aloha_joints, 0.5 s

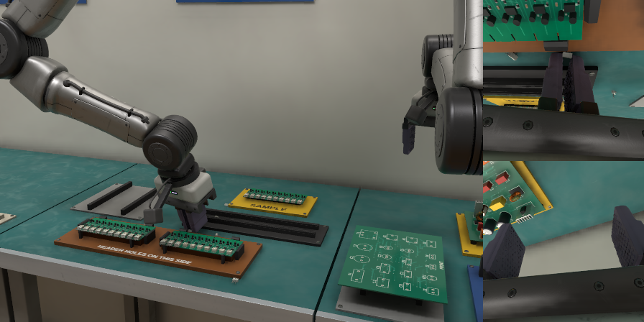R joints -31 4 -3 138 -1 -99 20, 215 -239 953, 13 -4 -99, 26 97 0, 94. L joints -17 47 -77 117 -29 -63 76, 43 179 821, 32 -9 -94, 29 96 0, 7. Torso joints 540. Base. Camera -724 -172 1186, 91 31 -28, 32 -95 0
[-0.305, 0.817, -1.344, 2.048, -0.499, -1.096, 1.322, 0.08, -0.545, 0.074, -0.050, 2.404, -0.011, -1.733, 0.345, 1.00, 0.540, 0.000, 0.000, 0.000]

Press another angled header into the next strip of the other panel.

[-0.250, 0.908, -1.369, 2.114, -0.439, -1.040, 1.202, 0.06, -0.543, 0.073, -0.052, 2.403, -0.012, -1.733, 0.346, 1.00, 0.540, 0.000, 0.000, 0.000]
